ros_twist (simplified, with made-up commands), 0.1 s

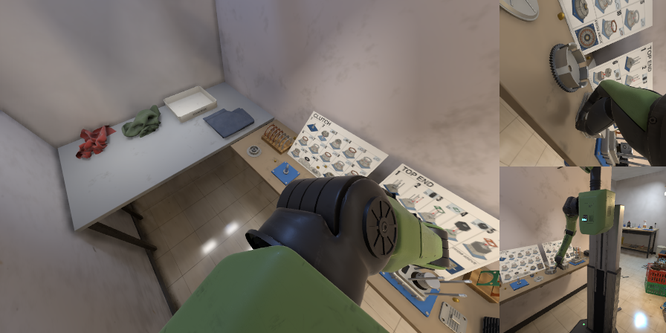R -87 -475 40, -57 6 -82, -12 -99 1, 1, tips 14 36 124, 16 59 126, 7 44 68, -10 41 60. Base. Head -49 54. Camera 98 -55 848, 38 -44 -81, -75 -66 0

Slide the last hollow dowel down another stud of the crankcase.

twist: {linear: {x: 0.007, y: -0.007, z: -0.050}, angular: {x: 0.00, y: 0.00, z: -0.09}}
gripper: {position: 0.000}
thumb: {thumb_x: 0.000, thumb_y: 0.000, thumb_z: 0.000}
index: {index_x: 0.000, index_y: 0.000, index_z: 0.000}
middle: {middle_x: 0.000, middle_y: 0.000, middle_z: 0.000}
ring: {ring_x: 0.000, ring_y: 0.000, ring_z: 0.000}
cmd_vel: {linear: {x: 0.000, y: 0.000}, angular: {z: 0.00}}
head: {pan: 0.00, tilt: 0.00}
